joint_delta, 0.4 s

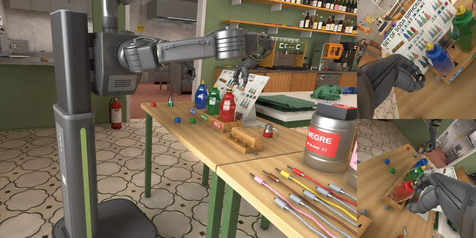R joints 109 60 -105 79 131 -73 -61, 542 -301 992, 0 0 -100, 26 97 0, 36, tips 12 15 105, 20 64 105, 5 63 105, -8 34 55, -18 33 50. L joints 109 40 -111 94 83 -49 35, 603 127 954, 0 1 -100, -91 42 0, 17, tips 13 -23 105, 20 -54 106, 5 -52 105, -9 -35 47, -18 -35 43. Torso joints 637. Base. Camera -359 -973 1123, 61 75 -28, 78 -62 5

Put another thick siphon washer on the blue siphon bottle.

R500500500501500501500501t500500500i500500500m500500500r500500499l499500499 L515346526371552466514485t501488497i499508498m500504498r500500500l500500500 B500500500
